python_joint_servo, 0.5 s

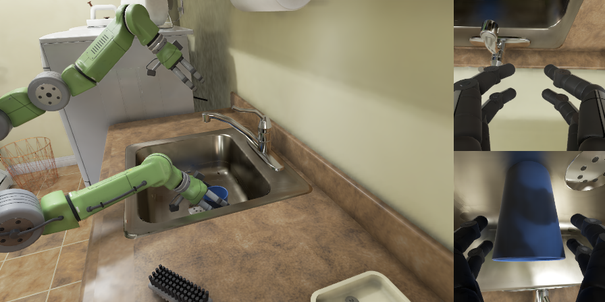R joints -21 35 5 54 158 60 82, 749 39 835, 65 17 -74, -25 97 0, 104, tips 19 -60 147, 18 60 147, -18 60 147, -18 -60 147. L joints 6 37 61 32 149 109 50, 762 250 1178, 64 -1 -77, 1 100 0, 36, tips 18 26 147, 18 -26 147, -18 -26 146, -18 26 147. Torso joints 696. Camera 589 -618 1386, 27 84 -48, 95 -32 -3
right.servo_j([-0.367, 0.610, 0.085, 0.942, 2.763, 1.052, 1.429])
right.gripper.move(0.104)
right.move_thumb(0.019, -0.060, 0.147)
right.move_index(0.018, 0.060, 0.147)
right.move_middle(-0.018, 0.060, 0.147)
right.move_ring(-0.018, -0.060, 0.147)
left.servo_j([0.105, 0.640, 1.062, 0.566, 2.604, 1.911, 0.867])
left.gripper.move(0.036)
left.move_thumb(0.018, 0.026, 0.147)
left.move_index(0.018, -0.026, 0.147)
left.move_middle(-0.018, -0.026, 0.146)
left.move_ring(-0.018, 0.026, 0.147)
torso.move(0.696)

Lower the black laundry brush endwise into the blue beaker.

right.servo_j([-0.368, 0.582, 0.114, 0.985, 2.748, 1.106, 1.409])
right.gripper.move(0.105)
right.move_ring(-0.018, -0.061, 0.146)
left.servo_j([0.105, 0.639, 1.063, 0.566, 2.603, 1.911, 0.867])
left.move_ring(-0.018, 0.027, 0.146)
